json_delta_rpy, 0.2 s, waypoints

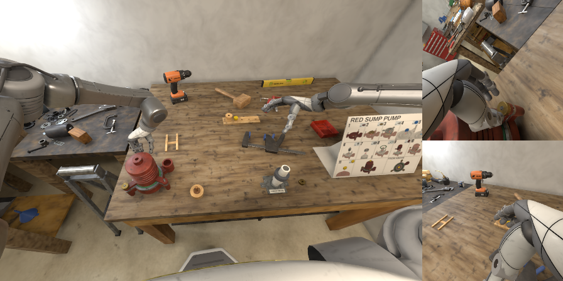R 577 -332 264, -10 61 -79, 98 17 1, 104, tips 8 -18 128, 25 121 130, 6 121 130, -12 122 126. L 604 230 118, -23 -3 -97, -18 -98 7, 31, tips 15 -27 134, 26 -74 136, 7 -74 135, -11 -44 71. Base. Camera 134 -12 690, 65 -9 -76, -14 -99 0

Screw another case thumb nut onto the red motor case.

{"right": {"position": {"x": -0.2, "y": -0.2, "z": -0.4}, "rotation": {"roll": 0.1, "pitch": 0.0, "yaw": 0.0}, "thumb": {"thumb_x": -0.4, "thumb_y": -0.4, "thumb_z": 0.1}, "index": {"index_x": -0.3, "index_y": -0.4, "index_z": -0.1}, "middle": {"middle_x": 0.1, "middle_y": 0.0, "middle_z": -0.3}}, "left": {"position": {"x": -1.8, "y": -0.3, "z": -4.9}, "rotation": {"roll": 2.7, "pitch": 0.4, "yaw": 8.1}, "thumb": {"thumb_x": -0.5, "thumb_y": 0.4, "thumb_z": 0.2}, "index": {"index_x": 0.0, "index_y": 0.1, "index_z": 0.0}, "middle": {"middle_x": 0.0, "middle_y": 0.1, "middle_z": 0.0}, "ring": {"ring_x": 0.0, "ring_y": 0.0, "ring_z": 0.1}}}
